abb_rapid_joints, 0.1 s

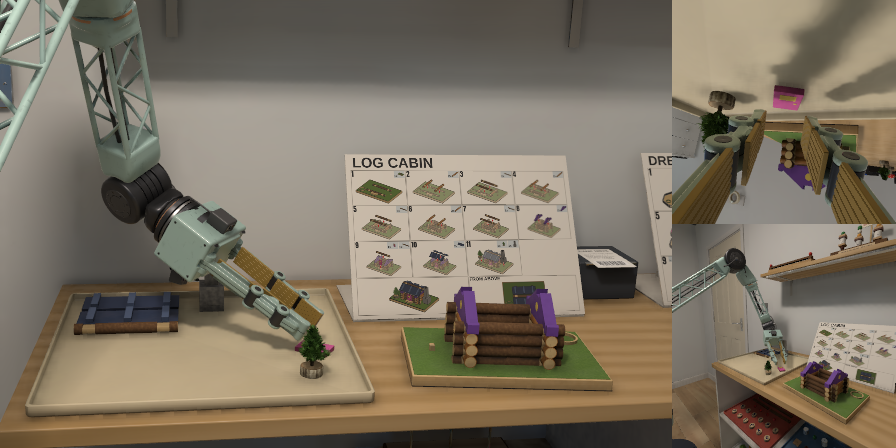R joints 16 47 109 -64 69 155, 586 -454 876, -45 -74 -50, 85 -52 0, 41. Torso joints 18. Base. Camera -665 -278 1355, 95 -17 -25, -17 -98 3
MoveAbsJ [16.1,46.9,109.1,-63.7,68.6,155.3], vmax, fine, tool0;
g_MoveTo 41.1;
Set_torso [18.2];
Set_base [0.0,0.0,0.0];

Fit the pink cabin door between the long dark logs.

MoveAbsJ [16.1,48.5,108.8,-63.8,68.1,156.4], vmax, fine, tool0;
Set_base [0.0,-0.1,0.0];
